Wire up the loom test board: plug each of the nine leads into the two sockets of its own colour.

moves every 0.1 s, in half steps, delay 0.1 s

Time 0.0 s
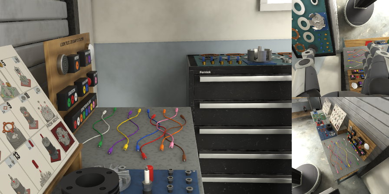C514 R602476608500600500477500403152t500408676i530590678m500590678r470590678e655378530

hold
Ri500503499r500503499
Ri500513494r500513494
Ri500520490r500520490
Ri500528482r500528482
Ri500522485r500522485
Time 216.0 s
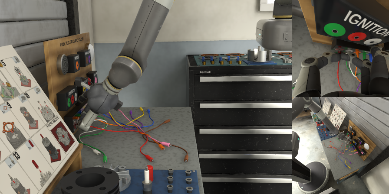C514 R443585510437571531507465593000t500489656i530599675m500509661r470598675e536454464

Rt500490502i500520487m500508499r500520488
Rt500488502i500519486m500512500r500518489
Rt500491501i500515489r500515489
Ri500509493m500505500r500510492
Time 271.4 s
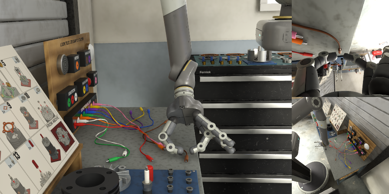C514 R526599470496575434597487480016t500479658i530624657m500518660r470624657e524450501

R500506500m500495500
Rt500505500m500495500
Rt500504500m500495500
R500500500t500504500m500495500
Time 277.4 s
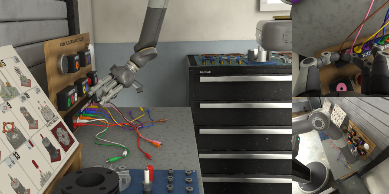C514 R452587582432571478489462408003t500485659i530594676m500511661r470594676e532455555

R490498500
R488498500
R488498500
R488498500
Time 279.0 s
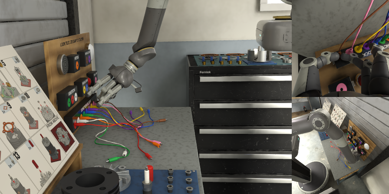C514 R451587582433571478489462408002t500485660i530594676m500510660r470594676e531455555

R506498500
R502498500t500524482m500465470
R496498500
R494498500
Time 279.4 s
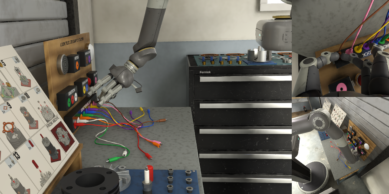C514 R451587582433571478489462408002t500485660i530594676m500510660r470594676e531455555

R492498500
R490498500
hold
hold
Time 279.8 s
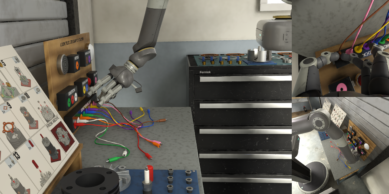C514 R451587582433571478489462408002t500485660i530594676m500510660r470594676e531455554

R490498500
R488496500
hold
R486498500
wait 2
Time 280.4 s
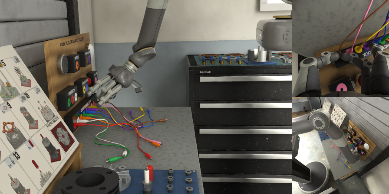C514 R451587582433571478489462408002t500485660i530594676m500510660r470594676e531455554

R492496500
R494496498t500519486m500472479
Rt500507496m500489494
Rt500499500m500501500
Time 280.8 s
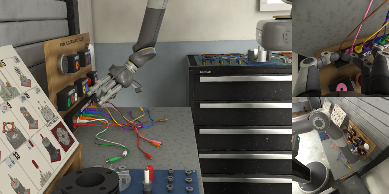C514 R451587582433571478489462408002t500485660i530594676m500510660r470594676e531455554

Rt500498500m500502500
R496498500t500496500m500504500
Rt500495500i500502499m500505500r500502499
Rt500495499i500515492m500506500r500514493
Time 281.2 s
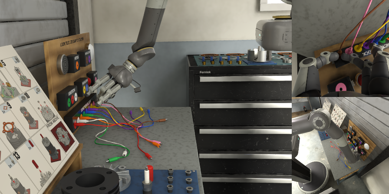C514 R450586582432570478489462408008t500482660i530595676m500513660r470594676e531455554

Rt500497499i500517491r500517491
Rt500499499i500517490r500521488
Ri500515490r500515491
R500498496500498504500t500501499i500513490r500519487
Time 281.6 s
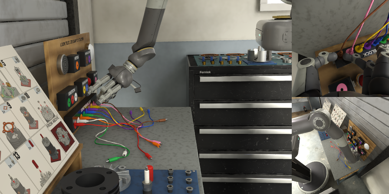C514 R450587582433571479488462408015t500479658i530614666m500518660r470605672e531455554

R500502494498488514500i500510492r500518487
R500508492494480522500t500505500i500506495m500495500r500524481
R498510490494478526500t500505500r500521484
R496504492494482522500t500505500m500499500r500517487
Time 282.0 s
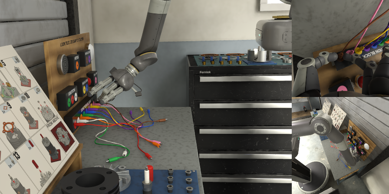C514 R449589581427562470504460408009t500482658i530624657m500515661r470622659e533462561

R498504498496490512500t500501500r500503497
R498504500t500507495i500497503m500486492r500496503
Rt500515489i500493506m500472481r500493506
Rt500521484i500493506m500464472r500493506
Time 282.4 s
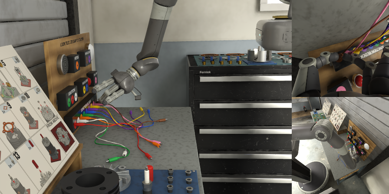C514 R449589581425558466510459409005t500483658i530622659m500511658r470622659e534465564

Rt500522484i500492506m500469476r500492506
Rt500523484i500492506m500469478r500492506
Ri500492506r500492506
R500498498i500492505r500492505
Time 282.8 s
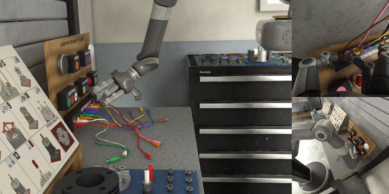C514 R449589581425557466509459409004t500483658i530613667m500510658r470613666e534465564

R498496498t500518488i500495503m500475484r500495503
Rt500507496i500501499m500491495r500501499
Rt500499500i500506496m500501500r500506496
Rt500498500m500502500
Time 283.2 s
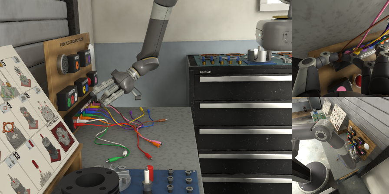C514 R449589581426558466509459409005t500483658i530610668m500511659r470610668e534465564

R496498500t500497500m500503500
Rt500496499
Rm500502499
hold
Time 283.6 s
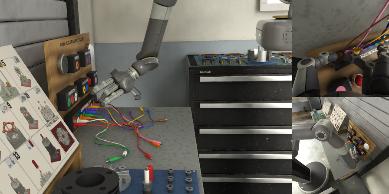C514 R448589581425557466510459409012t500479658i530613666m500514658r470614665e534465564

Rt500501500i500505496m500503500r500505496
R504502500i500508494m500503501r500508494
R506504498t500506501i500511491m500498502r500510492
R502504498t500506500
R500504500i500504496m500496501
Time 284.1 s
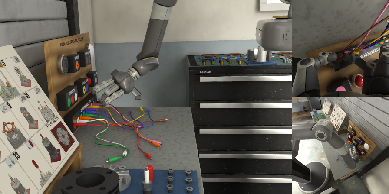C514 R449589580425557466510459409011t500481658i530622659m500515660r470622659e534465564

Rt500500499m500499500
R498502498t500507495i500497503m500486492r500498502
Rt500516490i500494505m500474482r500494505
Rt500522485i500493506m500467473r500493506
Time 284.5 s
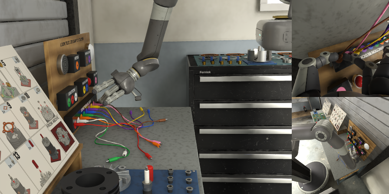C514 R449590580425557466510459409006t500483657i530624658m500513659r470623658e534466564

R500500500i500492506m500469476r500492506
Rt500522486i500492506m500468476r500492506
R500498500500500498500i500492506m500468478r500492506
R498494500498498484500t500519489i500492505m500472482r500492505
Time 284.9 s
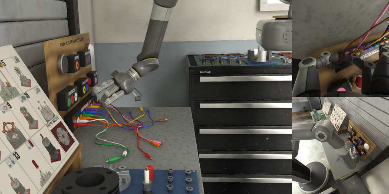C514 R449590580426558466509459409003t500485656i530614665m500511657r470614665e534466564

R496490502496496470500t500516491i500492505m500476487r500492505
R494490502498496478500t500515491i500492505m500477487r500492505
R488494502t500518489i500492505m500474484r500492505
R482498502t500520487i500492505m500471480r500492504
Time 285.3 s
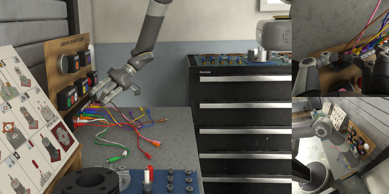C514 R450589581436567463505456410004t500484657i530605671m500511658r470605671e532464560

R480498500t500522485i500494503m500468477r500493504
R478496496r500495502
R474494496m500469478r500496502
R472494498i500498501m500468478
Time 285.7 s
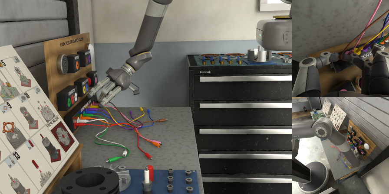C514 R448589581436567464505456410003t500485656i530597675m500511657r470597676e531465560

R470494498
R474494498
R476494498
R486494498
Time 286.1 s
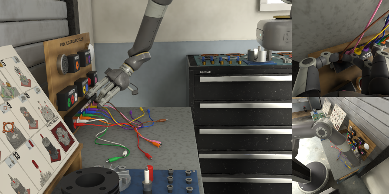C514 R447589581436567464505456410003t500485656i530596676m500512657r470595676e531465560

R498494496
R502494496
R504496498
R504496498
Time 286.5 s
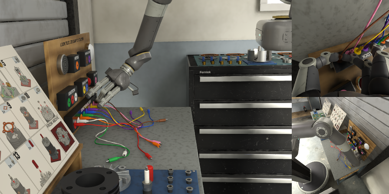C514 R448589581435567464505456410003t500485657i530596676m500511658r470595676e531464560

hold
hold
R496496498
R490496498
R488496498
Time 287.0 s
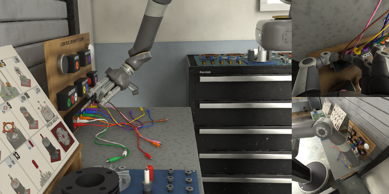C514 R448589581436567463505456410003t500485657i530596676m500511658r470595676e531465560

R486496500
R486496500
Rt500517489m500474483
R494496498t500506497m500490495
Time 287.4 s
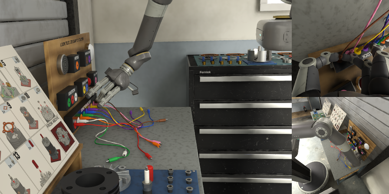C514 R447589581436567464505456410003t500485657i530596676m500511658r470595676e531465560

R500496496t500499500m500499500
R500496496t500498500m500501500
R500498500t500497500m500502500
R500498500t500498499m500502499
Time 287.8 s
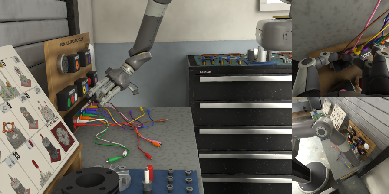C514 R448589581435567464505456410008t500482658i530596676m500513659r470595676e531464560

R502498500
R506494502t500499499m500501500
R514486504
R526474508
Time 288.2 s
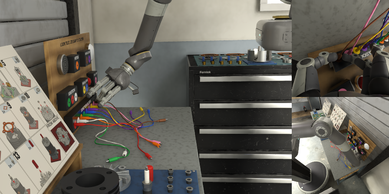C514 R448588581435567463505456410011t500480657i530596676m500514658r470595676e532462560

R536466510500502498500t500500501i500514492m500503501r500515492
R546468507496514494500i500517490r500517490
R552478501488528492500i500517490m500503501r500522486
R548486497480546488500t500500501i500516489m500502501r500516489
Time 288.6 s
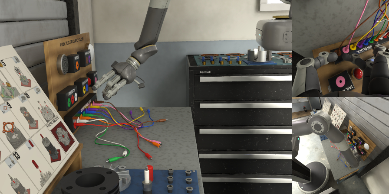C514 R457581583434568467497454411014t500480657i530608669m500517659r470608670e535451560

R542490497472562484500i500512490r500512491e512446482
R538492492468570484500i500509492r500508494
R536494492468574486500
R534494494466574488500i500505496
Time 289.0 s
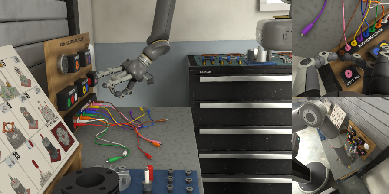C514 R466579582430570485453440436015t500480658i530619662m500518660r470623659e539440557

R532494494464574492500r500501499
R530496494464574496500
R528496494466574500500i500504496e504478482
R526496494468574502500e498480470
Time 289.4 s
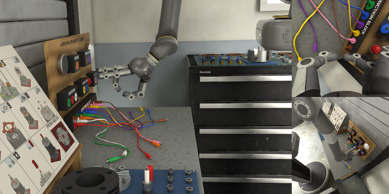C514 R473578581431573506427432491015t500480658i530622659m500518660r470624657e541433555

R524496492470574502500i500503497e494482464
R524496494474574504500i500504496e491484456
R524496496478574504500i500503497e483486442
R522498494484570502500i500505496e475492420
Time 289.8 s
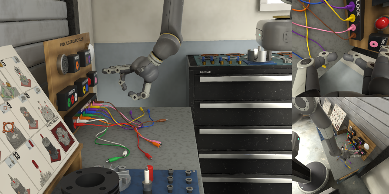C514 R480578580439575527440435546015t500480658i530622660m500518660r470625657e540429546

R518498496492566500500e469498400
R516502496498562498500i500504497e467506388
R514500496500560500500i500501499
R514500496500554502500
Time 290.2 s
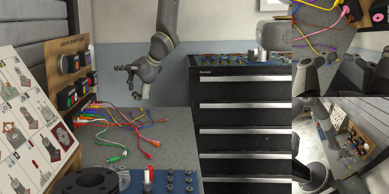C514 R485578580458577547471439574015t500480658i530626656m500518660r470625657e534430525

R510500496500546502500i500499501
R508502498502540504500i500501499
R508502500502538504500
R508502500502538506500i500501499
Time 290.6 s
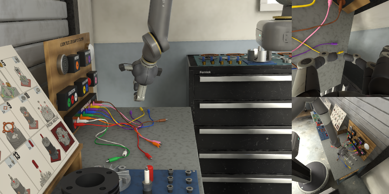C514 R488578579474577558501440580015t500480658i530624658m500518660r470625657e530435505

R504500500502536510500e493532438
R506502500502536512500e494512494
R512504502500536512500i500502498e496496536
R518510502498548520500e495496544
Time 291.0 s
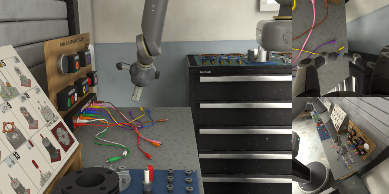C514 R490579579485575564528441576015t500480658i530623658m500518660r470625657e529438501

R522514500496566534500
R524518500495574544500
R524520500497572546500
R522522502499566544500
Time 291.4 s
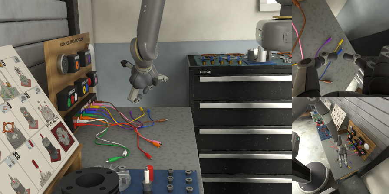C514 R496582579497575566575458551015t500480658i530623659m500518660r470625657e527442502

R516524504499558540500
R512524504500548532500
R512522504502538524500
R508516502502524514500
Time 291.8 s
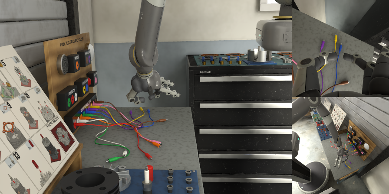C514 R499587580504575566598483513015t500480658i530623659m500518660r470625657e525448499

R506514500500512506500
R504508502500504502500
R502504502
R500500500500500500500
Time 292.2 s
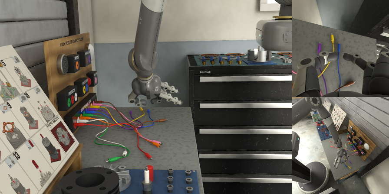C514 R500590580506575566599488504015t500480658i530623659m500518660r470625657e524450499

hold
R500500500
R500504506
R502510514
R502516524
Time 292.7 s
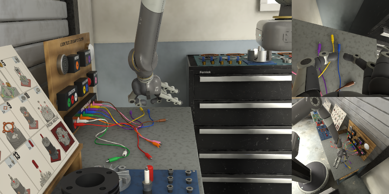C514 R500590581506575566599488504015t500480658i530623659m500518660r470625657e524451500

R498518530
R498520530
R500522524
R498522516
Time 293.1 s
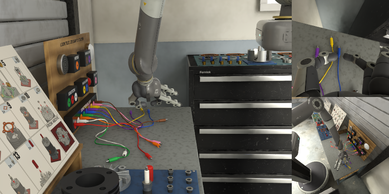C514 R500595587506575566599488504015t500480658i530623659m500518660r470625657e522456504

R500524510
R500520506
R500512502t500502500i500502498m500499501
R500506500t500505500m500495501
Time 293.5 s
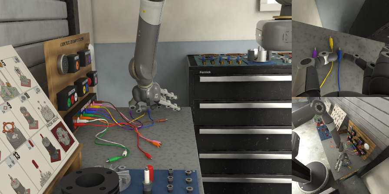C514 R500600589506575566599488504015t500480658i530623659m500518660r470625657e521460505

R500504500m500495500
Rt500505500m500494500
Rt500504500m500494500
R500502500t500504500m500495500
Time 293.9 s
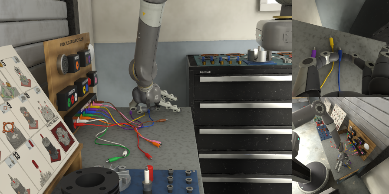C514 R500600589506575566599488504005t500485658i530622659m500513660r470625657e520461505

R500506500t500500499m500498499
R500506500t500510494i500500499m500482489r500496504
Rt500518487i500497503m500470477r500493506
Rt500523483i500493505m500463469r500493506
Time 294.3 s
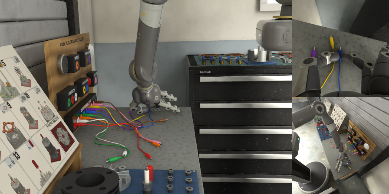C514 R500601589506575566599488504003t500486658i530620661m500512661r470623658e520462505

R500498500i500493505r500492506
R500492500i500492506r500492506
R500486500t500524482i500492505m500463469r500492506
R500480500i500492505r500492506
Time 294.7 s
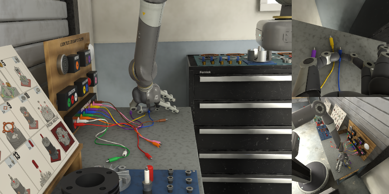C514 R500600589506575566599488504002t500485659i530612667m500511661r470616664e521460505

R500474500i500493504r500492505
R502474500i500492504r500492505
R500476500i500493504m500463468r500492505
R500484500i500493503r500492505
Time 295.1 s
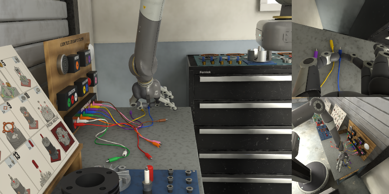C514 R500594589506575566599488505002t500486659i530602673m500511662r470606671e522455505

Ri500494503
hold
hold
R500492500e502494496
